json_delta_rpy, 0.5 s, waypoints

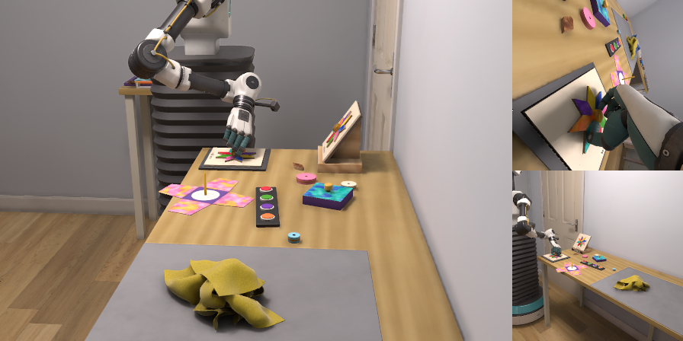R 113 -472 12, -38 -9 -92, 22 -98 0, 13, tips 17 26 107, 17 65 108, 7 44 74, -9 40 66, -21 39 60. Base. Camera 256 -2175 568, -4 94 -33, 100 4 -1

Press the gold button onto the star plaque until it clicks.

{"arm": {"position": {"x": -0.5, "y": 0.2, "z": 1.6}, "grip": 0.00, "thumb": {"thumb_x": 0.0, "thumb_y": 3.7, "thumb_z": -1.4}, "index": {"index_x": 0.2, "index_y": -3.6, "index_z": -1.3}, "middle": {"middle_x": 0.0, "middle_y": 0.1, "middle_z": -5.3}, "ring": {"ring_x": -0.9, "ring_y": 0.0, "ring_z": -5.2}, "little": {"little_x": 1.6, "little_y": 0.1, "little_z": -5.2}}, "base": {"forward": -0.2, "left": 0.0, "turn_left": 0.0}}
